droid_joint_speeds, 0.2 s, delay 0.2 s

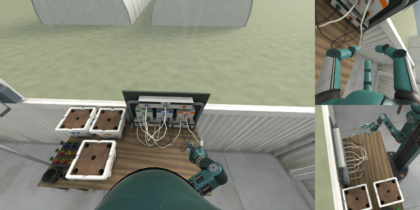R joints 69 -1 113 52 -106 22, 367 -289 1031, 74 -38 -55, -20 -91 36, 45, tips 0 -31 152, 27 15 152, -27 15 153. Torso joints 826. Base. Camera 108 -8 1719, 67 -7 -74, -10 -100 0

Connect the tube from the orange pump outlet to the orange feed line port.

[0.00, -0.02, -0.05, -0.01, 0.04, -0.05, 0.70, 0.000, 0.000, 0.000, 0.000, 0.000, 0.000, 0.000, 0.000, 0.000, -0.088, 0.000, 0.000, 0.00]
